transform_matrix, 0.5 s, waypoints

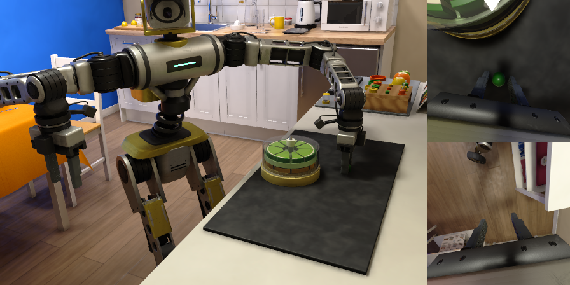R 304 -430 997, 0 0 -100, 89 46 0, 53. L 456 324 845, 0 0 -100, -49 87 0, 42. Base. Camera 1167 -610 1411, -77 51 -39, 57 82 -5
right matrix: -0.464 0.886 -0.001 0.304 0.886 0.464 0.000 -0.430 0.001 -0.001 -1.000 0.997; gripper: 0.053
left matrix: -0.872 -0.490 0.002 0.456 -0.490 0.872 0.000 0.324 -0.002 -0.001 -1.000 0.845; gripper: 0.042
base: 0.000 0.000 0.000

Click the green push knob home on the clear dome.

right matrix: -0.464 0.886 -0.001 0.304 0.886 0.464 0.001 -0.430 0.001 -0.001 -1.000 0.997
left matrix: -0.872 -0.489 0.003 0.456 -0.489 0.872 0.001 0.323 -0.003 -0.001 -1.000 0.846; gripper: 0.000
